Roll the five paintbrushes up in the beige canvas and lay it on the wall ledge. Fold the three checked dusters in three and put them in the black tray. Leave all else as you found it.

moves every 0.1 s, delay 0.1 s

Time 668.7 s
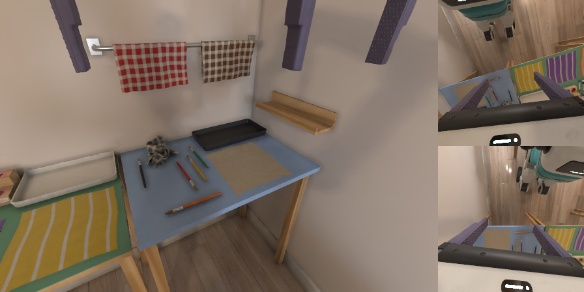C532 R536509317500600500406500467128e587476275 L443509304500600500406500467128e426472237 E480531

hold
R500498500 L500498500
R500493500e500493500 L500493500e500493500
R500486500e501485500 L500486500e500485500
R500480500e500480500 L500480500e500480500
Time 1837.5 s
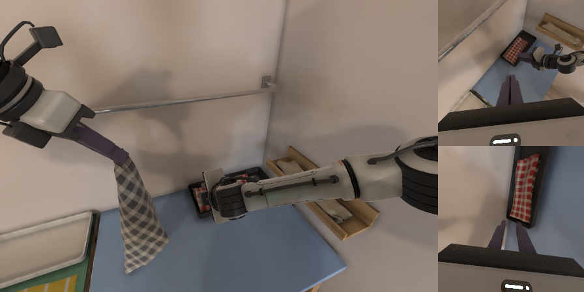C532 R490617368474564573524577441030e573542301 L451558333530583547590492458002e373530262 E500532

Re500497500 Le499496499
hold
hold
hold
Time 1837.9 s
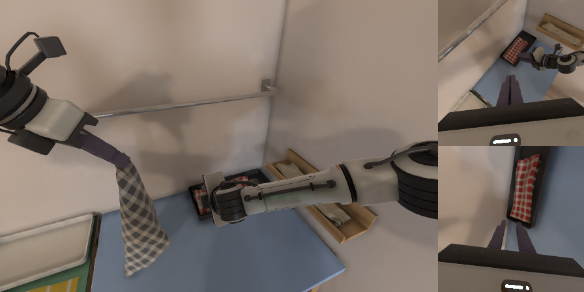C532 R489620366474564572524577441030e572544300 L451561330530583547590492458002e372531259 E500532

hold
hold
E505509
E515531
E527554
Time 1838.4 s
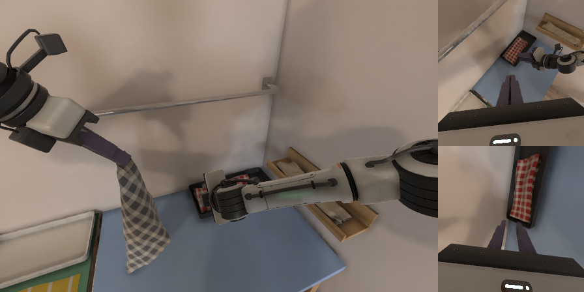C532 R490619366474564573524577441030e572544299 L451560331530583547590492458002e373531259 E501533

E531563
E525550
hold
hold
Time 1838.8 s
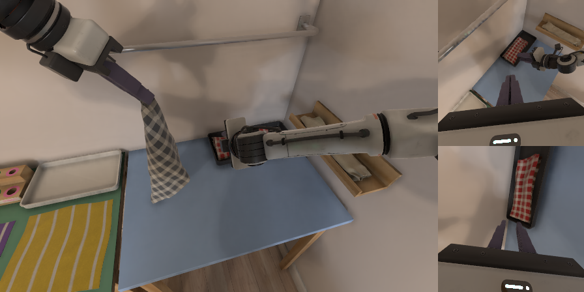C546 R505614369483564575517577438030e579539293 L463555338535583543585492447002e376526277 E507547

hold
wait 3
L499500499
L499499498499499500500
L498499497496499499500
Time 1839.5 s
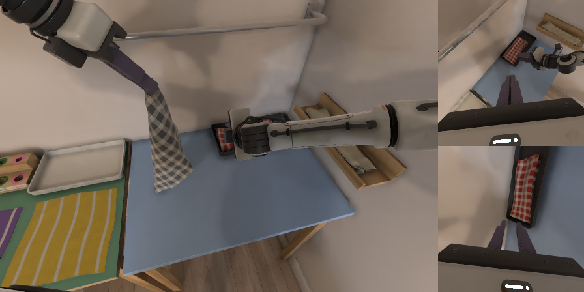C548 R509612368485564575515577438030e582537290 L466553338536583542583492445002e378524279 E508548

L497498496494499498500
L496499495493498497500
L496498495493498497500
L496498494493498497500
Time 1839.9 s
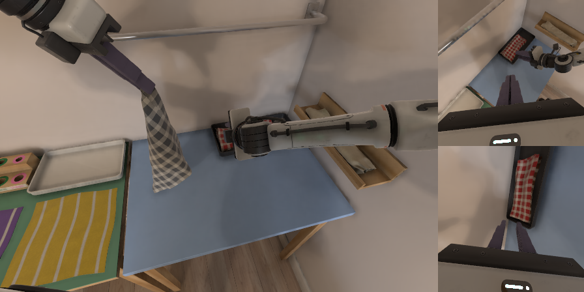C548 R509612368485564575515577438030e582537290 L465553337538585537584485448002e378524279 E508548

L496499494492498497500
L495499494492498497500
L496498494492498497500
L496498494492498497500
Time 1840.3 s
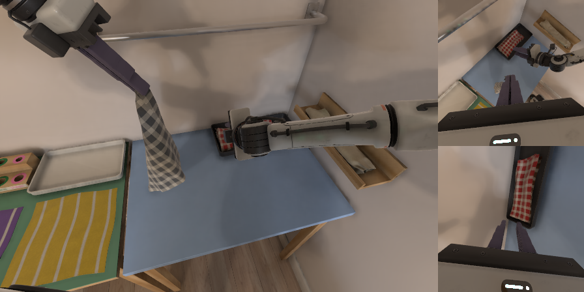C548 R509612368485564575515577438030e582537290 L463552334541587528585476453002e377524278 E508548

L496498494492498497500
L496498494493498497500
L496499494493498497500
L496499494492498498500
